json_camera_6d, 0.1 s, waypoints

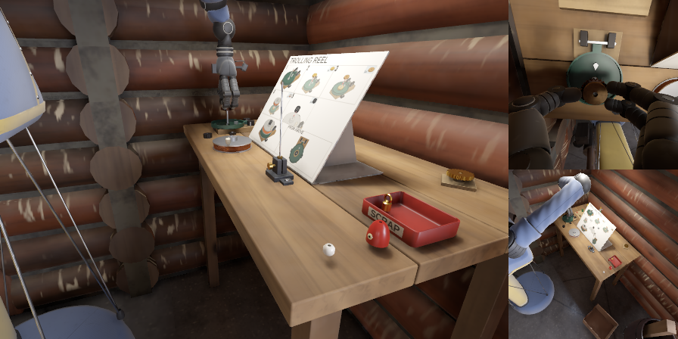R -103 -233 1032, 0 93 36, 35 34 -88, 37, tips 0 -30 159, 15 29 161, -15 30 160. Base. Camera 1083, 0 -93 -36
{"arm": {"position": [-0.103, -0.233, 1.032], "rotation": [0.938, -0.124, 0.323, 0.346, 0.338, -0.875], "gripper": 0.037, "thumb": [0.000, -0.030, 0.159], "index": [0.015, 0.029, 0.161], "middle": [-0.015, 0.030, 0.160]}, "base": [0.000, 0.000, 0.000]}

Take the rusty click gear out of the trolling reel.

{"arm": {"position": [-0.118, -0.254, 1.028], "rotation": [0.938, -0.123, 0.324, 0.346, 0.338, -0.875], "gripper": 0.022, "thumb": [0.000, -0.021, 0.155], "index": [0.015, 0.021, 0.158], "middle": [-0.015, 0.022, 0.157]}, "base": [0.000, 0.000, 0.000]}
